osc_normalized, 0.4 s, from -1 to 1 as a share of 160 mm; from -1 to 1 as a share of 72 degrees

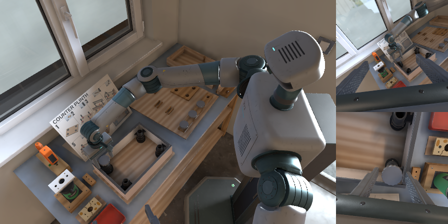R 719 -50 129, 0 0 -100, 63 78 0, 72. L 506 322 546, 44 -80 -41, -90 -38 -21, 128. Base. Camera 383 482 1205, 2 -62 -78, -100 -4 0

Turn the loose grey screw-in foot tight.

[0.001, 0.001, 0.003, 0.002, 0.001, 0.248, 0.21, 0.000, 0.000, 0.000, 0.000, 0.000, 0.000, -1.00, 0.000, 0.000, 0.000]
